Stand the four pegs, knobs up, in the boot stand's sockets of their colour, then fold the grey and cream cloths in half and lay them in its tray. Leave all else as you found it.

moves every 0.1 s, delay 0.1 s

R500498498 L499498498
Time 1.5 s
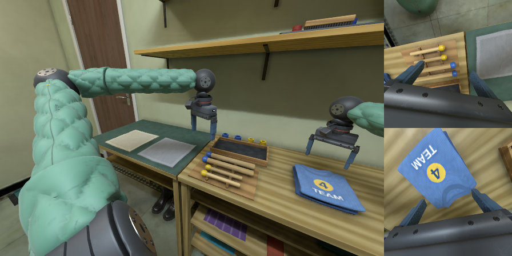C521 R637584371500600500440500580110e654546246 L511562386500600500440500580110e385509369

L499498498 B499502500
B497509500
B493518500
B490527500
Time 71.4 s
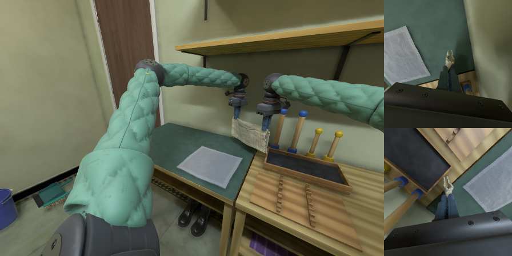C521 R589566409500600500410500456004e612523283 L567566455499600500590501544004e456500394

hold
hold
hold
hold
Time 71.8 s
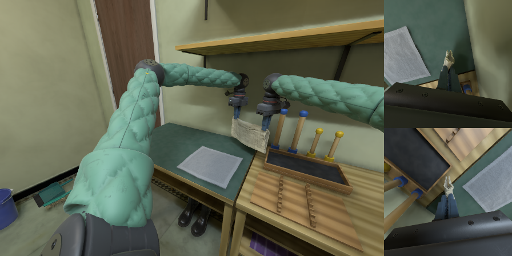C521 R589566409500600500410500456004e612523283 L568566455500600500590500544004e456500394

hold
hold
hold
hold
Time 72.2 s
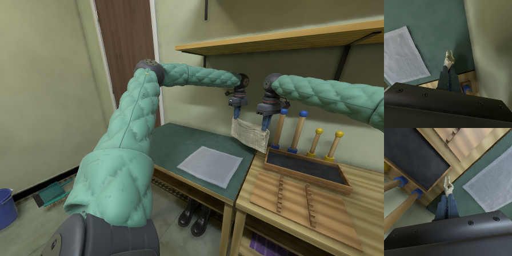C521 R589566409500600500410500456004e612523283 L567566455500600500590501544004e456500394

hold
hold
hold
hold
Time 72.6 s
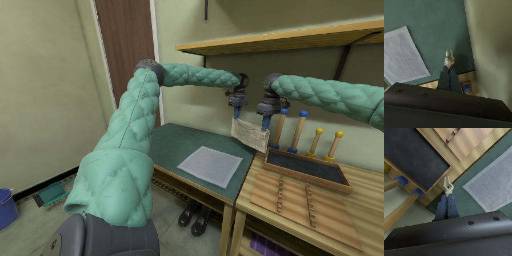C521 R589566409500600500410500456004e612523283 L567566455500600500590501544004e456500394

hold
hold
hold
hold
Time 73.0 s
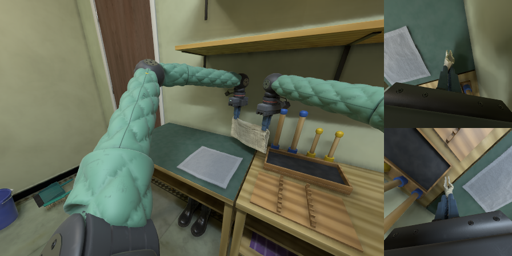C521 R589566409500600500410500456004e612523283 L567566455500600500590500544004e456500394

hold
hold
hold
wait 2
R512499495502498498500 L507497493502498498500
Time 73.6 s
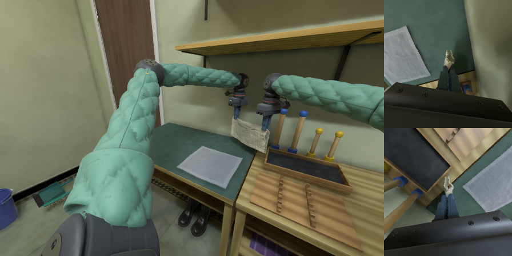C521 R589566409500600500410500456004e612523283 L567566455500600500590501544004e456500394

R526499491504495496500 L516496487504495496500
R542499486506492494500 L527495479506492493500
R550499485507489492500e525502481 L534494474507490492500
R558499484508488491500e528501477 L538494471508488490500
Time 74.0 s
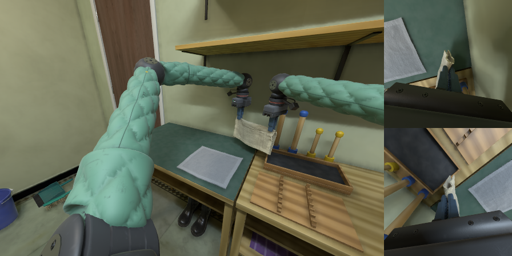C521 R599566406505600505413507451004e619523278 L573566451504600504587494550004e457498392

R560498484508487490500e529502474 L540495470509487490500
R560498484509487490500e530505472 L540496470509487489500
R560498485509486489500e529507472 L542496468509487489500
R560497485509486490500e528510472 L541498468509486490500
